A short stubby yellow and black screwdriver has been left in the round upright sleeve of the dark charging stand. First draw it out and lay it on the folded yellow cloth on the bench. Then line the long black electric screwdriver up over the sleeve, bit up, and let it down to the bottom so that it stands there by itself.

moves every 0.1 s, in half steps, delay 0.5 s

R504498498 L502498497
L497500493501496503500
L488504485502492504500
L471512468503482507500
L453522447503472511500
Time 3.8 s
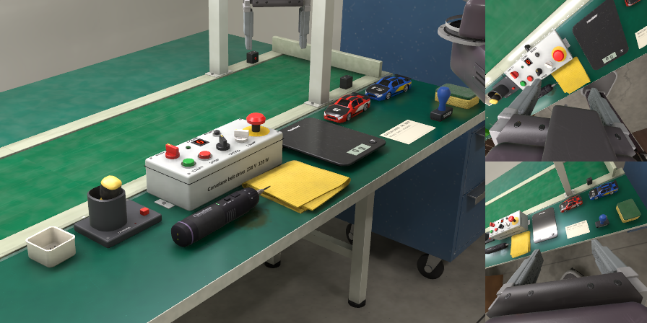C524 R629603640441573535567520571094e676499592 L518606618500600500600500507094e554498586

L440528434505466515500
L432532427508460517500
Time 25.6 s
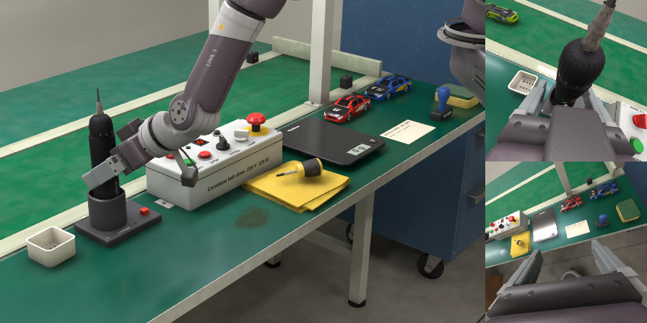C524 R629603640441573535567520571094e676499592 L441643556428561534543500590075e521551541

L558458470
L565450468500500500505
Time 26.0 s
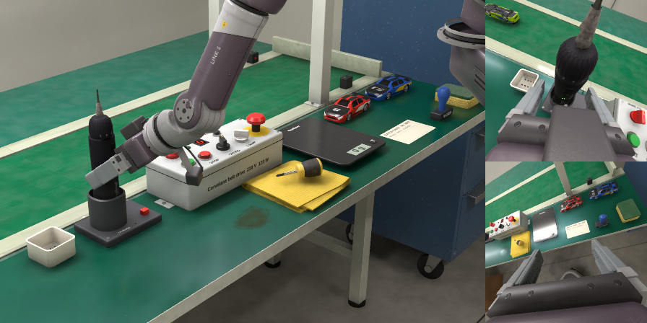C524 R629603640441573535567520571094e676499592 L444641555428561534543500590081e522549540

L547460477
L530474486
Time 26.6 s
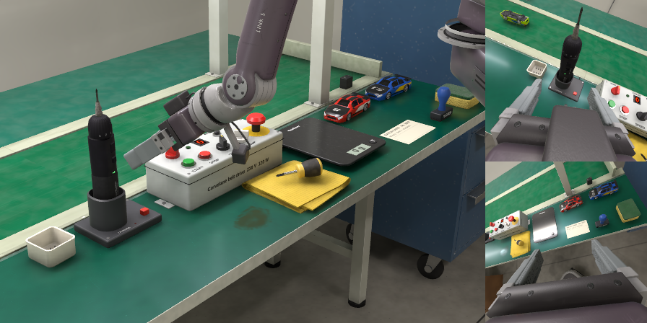C524 R629603640441573535567520571094e676499592 L463627545428560534542500591092e531530533

hold
hold
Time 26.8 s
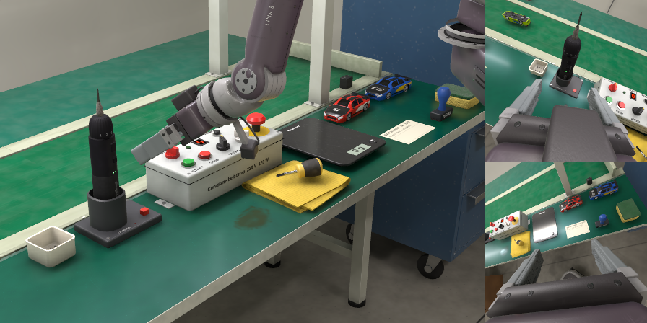C524 R629603640441573535567520571094e676499592 L465625544428560534543500590092e533526532

hold
hold
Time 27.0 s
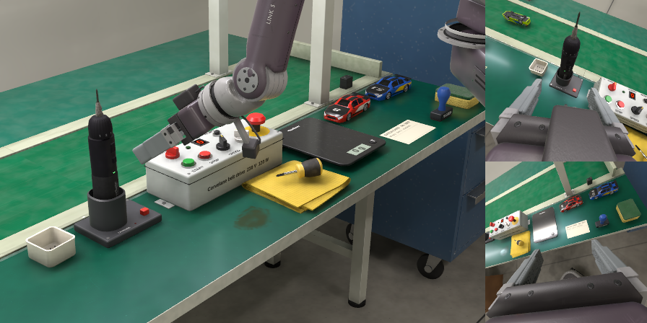C524 R629603640441573535567520571094e676499592 L466625544428561534543500590092e533526531

hold
hold
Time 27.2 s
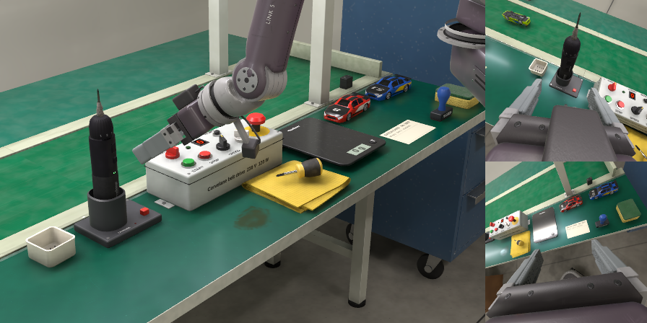C524 R629603640441573535567520571094e676499592 L466624544428561534543500590092e533526532

hold
hold
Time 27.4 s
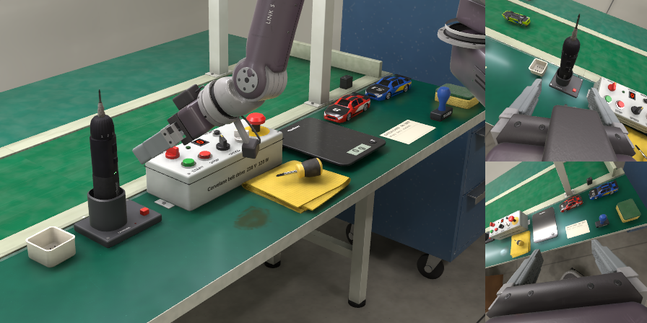C524 R629603640441573535567520571094e676499592 L466624544428561534543500590092e533526532

hold
hold
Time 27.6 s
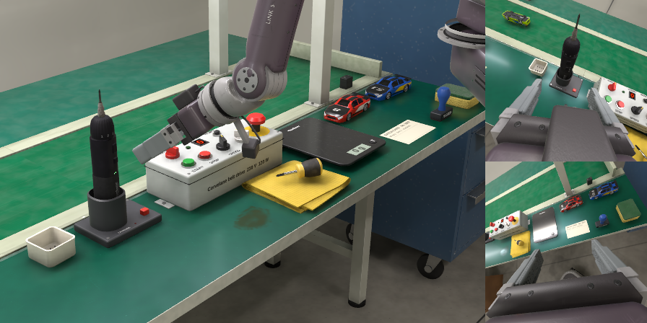C524 R629603640441573535567520571094e676499592 L466624544428561534543500590092e533526532

hold
hold
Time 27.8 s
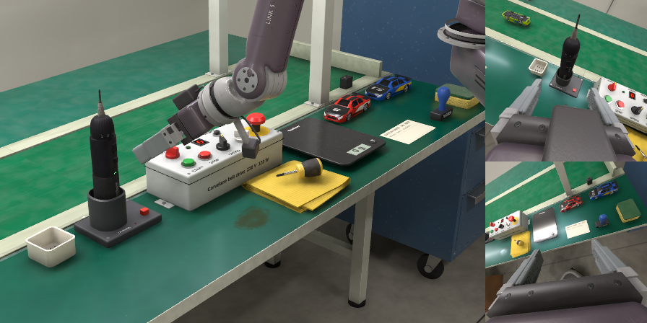C524 R629603640441573535567520571094e676499592 L466624544428561534543500590092e533526532

hold
hold
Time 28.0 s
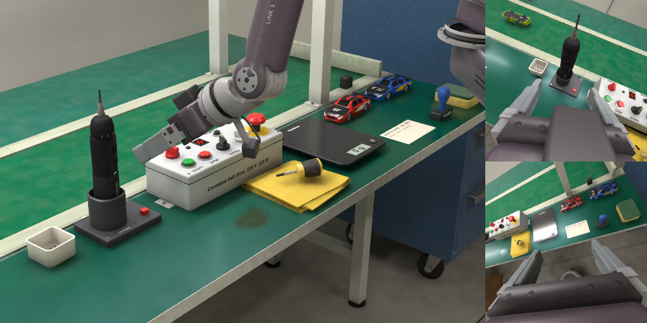C524 R629603640441573535567520571094e676499592 L466624544428561534543500590092e533526532

done
